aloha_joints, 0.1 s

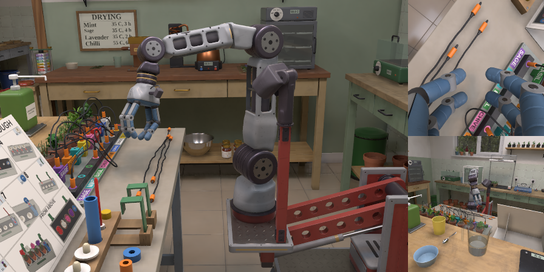R joints -23 -8 106 17 66 -22, 667 228 939, 16 35 -92, 73 59 35, 25, tips 18 -21 147, 18 21 147, -18 21 147, -18 -21 147. Torso joints 77. Base. Camera 437 1382 1295, 3 -95 -30, -100 -2 -2
[-0.405, -0.144, 1.850, 0.289, 1.155, -0.385, 0.20, 0.018, -0.021, 0.147, 0.018, 0.021, 0.147, -0.018, 0.021, 0.147, -0.018, -0.021, 0.147, 0.077, 0.000, 0.000, 0.000]

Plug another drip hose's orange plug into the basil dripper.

[-0.409, -0.102, 1.886, 0.517, 1.131, -0.240, 0.20, 0.018, -0.020, 0.147, 0.018, 0.021, 0.147, -0.018, 0.020, 0.147, -0.018, -0.020, 0.147, 0.077, 0.000, 0.000, 0.000]
